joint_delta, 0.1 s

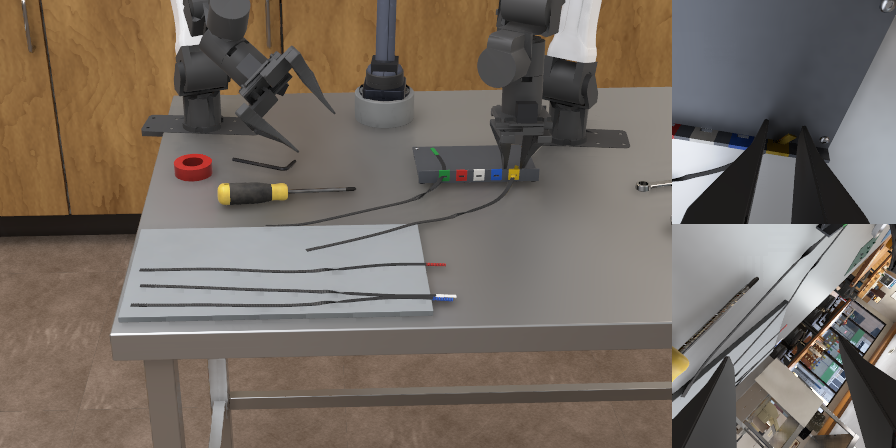R joints 27 -36 159 -1 62 29, 253 -93 81, 46 75 -47, -42 65 63, 75. L joints 27 -16 139 49 95 34, 220 208 19, 16 1 -99, -12 99 -1, 23. Camera 1754 105 754, -87 -9 -48, -10 99 -1

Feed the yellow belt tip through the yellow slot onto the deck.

L501498501499503501482
